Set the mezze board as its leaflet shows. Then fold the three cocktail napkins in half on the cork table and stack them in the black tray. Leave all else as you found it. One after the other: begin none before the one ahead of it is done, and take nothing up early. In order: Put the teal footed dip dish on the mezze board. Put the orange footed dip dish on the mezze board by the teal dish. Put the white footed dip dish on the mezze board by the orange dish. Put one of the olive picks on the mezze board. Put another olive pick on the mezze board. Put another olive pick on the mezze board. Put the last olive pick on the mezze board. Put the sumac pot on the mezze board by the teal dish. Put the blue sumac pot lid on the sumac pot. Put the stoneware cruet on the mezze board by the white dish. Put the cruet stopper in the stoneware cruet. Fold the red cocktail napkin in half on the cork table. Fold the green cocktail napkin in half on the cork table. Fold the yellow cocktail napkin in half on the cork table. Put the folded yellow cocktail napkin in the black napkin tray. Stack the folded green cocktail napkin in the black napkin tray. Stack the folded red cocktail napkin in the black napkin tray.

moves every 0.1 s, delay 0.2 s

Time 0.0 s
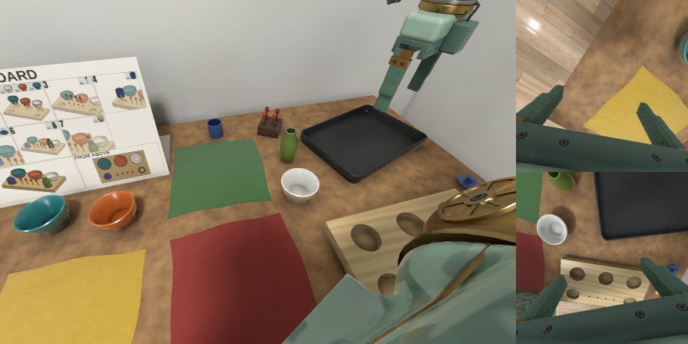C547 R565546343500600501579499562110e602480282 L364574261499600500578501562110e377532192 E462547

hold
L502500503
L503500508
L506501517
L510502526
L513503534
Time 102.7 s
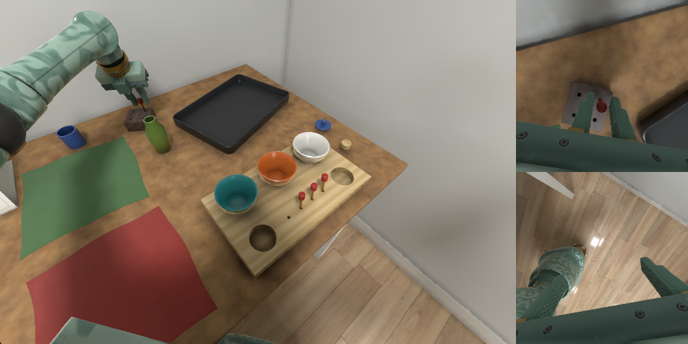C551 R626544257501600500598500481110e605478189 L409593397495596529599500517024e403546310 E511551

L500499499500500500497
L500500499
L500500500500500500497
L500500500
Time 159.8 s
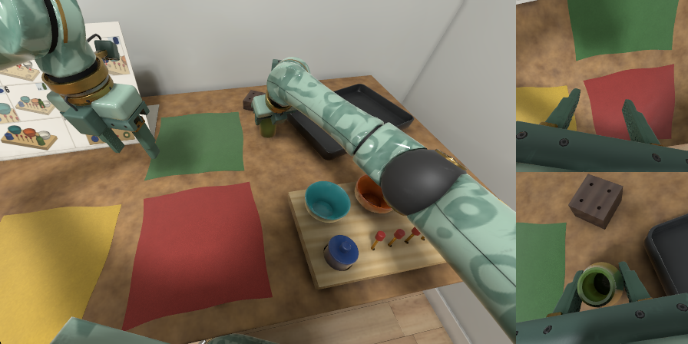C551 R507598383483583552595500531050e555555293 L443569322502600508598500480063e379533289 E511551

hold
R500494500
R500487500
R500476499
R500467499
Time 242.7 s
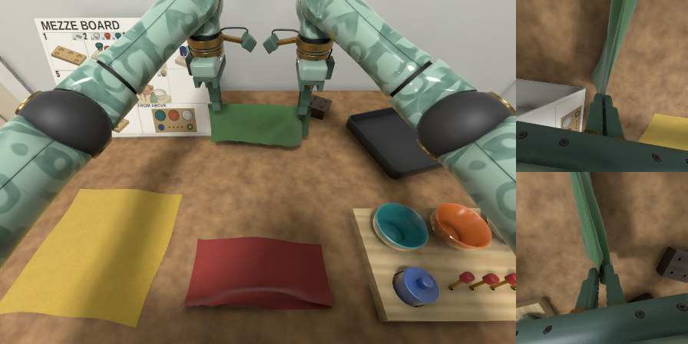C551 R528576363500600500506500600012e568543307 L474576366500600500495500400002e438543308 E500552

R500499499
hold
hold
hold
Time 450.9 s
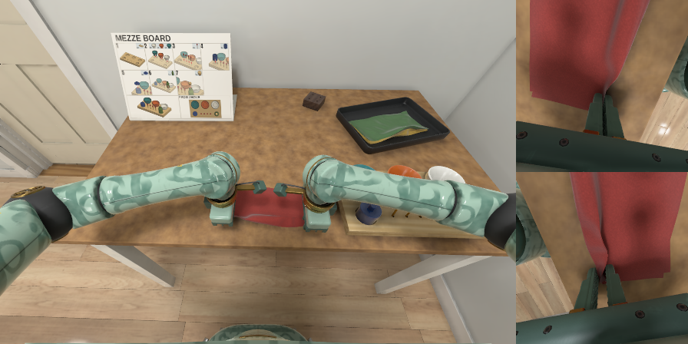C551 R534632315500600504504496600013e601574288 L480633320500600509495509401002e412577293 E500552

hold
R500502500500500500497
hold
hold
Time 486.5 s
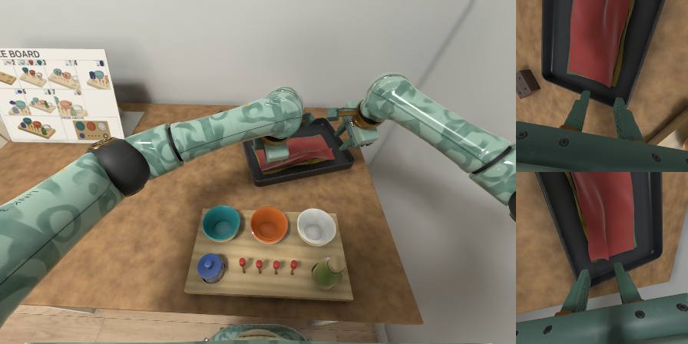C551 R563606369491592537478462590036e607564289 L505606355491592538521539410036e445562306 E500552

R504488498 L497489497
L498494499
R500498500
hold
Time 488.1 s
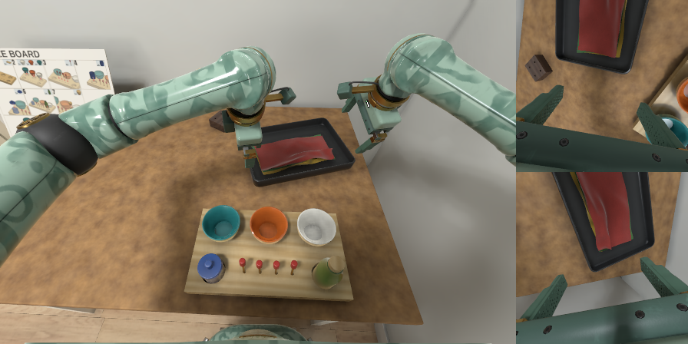C551 R562587359494594535485465592110e612554288 L490587347494593535515535408110e428553308 E500552

R494476481498504500500 L473476487498504500500
R494477482498504499500 L475477488498503500500
R495479484498503499500 L478479490498503500500
R496483486498503500500 L481483491498503500500e483490494
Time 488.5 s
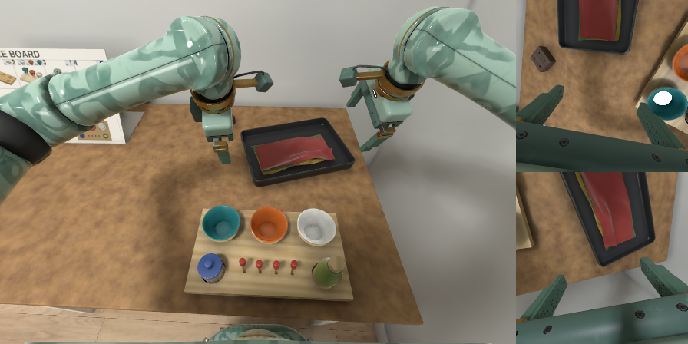C551 R559577351497594533490467594110e614547288 L479578342497594533510533406110e416545306 E500552

R497488490 L486488493e487494495
R498492493499501500500 L491492496499501500500e493495497
Le497497499
R500498499 L499498499
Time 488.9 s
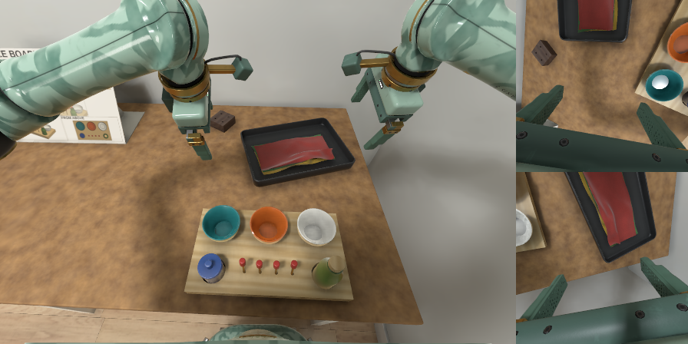C551 R558571346498595531494469595110e615541289 L473571339498595532507532405110e408541304 E500552

hold
hold
hold
hold
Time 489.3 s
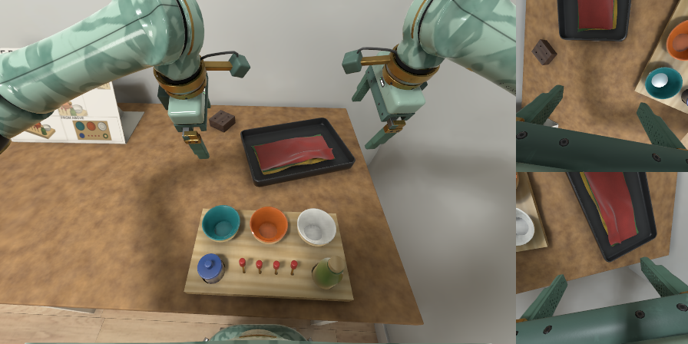C551 R558570345498595531494469595110e615540289 L472571338498595531506531405110e407540303 E500552

hold
hold
hold
hold
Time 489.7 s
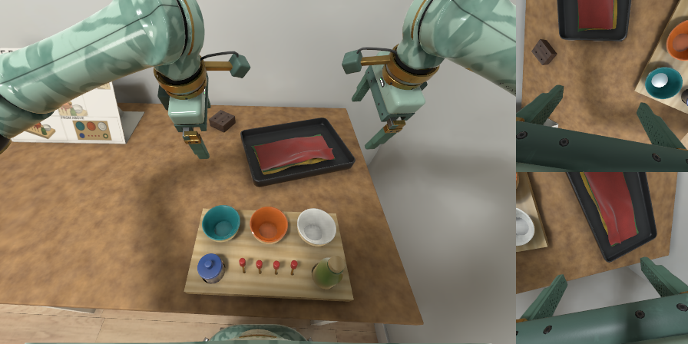C551 R558570345498595531494469595110e615540289 L472571338498595531506531405110e407540303 E500552

hold
hold
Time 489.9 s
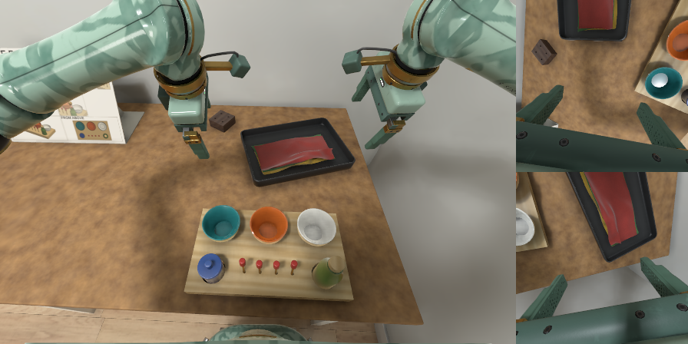C551 R558570345498595531494469595110e615540289 L472571338498595531506531405110e407540303 E500552

hold
hold
hold
hold
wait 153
done
